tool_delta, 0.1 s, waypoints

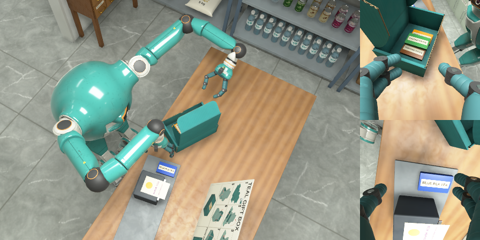R -41 1459 560, 4 100 -5, 99 -4 -11, 102, tips 0 -61 146, 12 59 146, -12 59 147. L 206 1413 866, -53 61 -59, -75 0 66, 56, tips 0 37 146, 12 -36 147, -12 -36 147. Base. Camera 1572, 4 89 45, 100 -4 0

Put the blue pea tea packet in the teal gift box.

R480516513503504510501t500499500i500500500m500500500 L500500500501499501501t500500500i500500500m500500500 B500500500
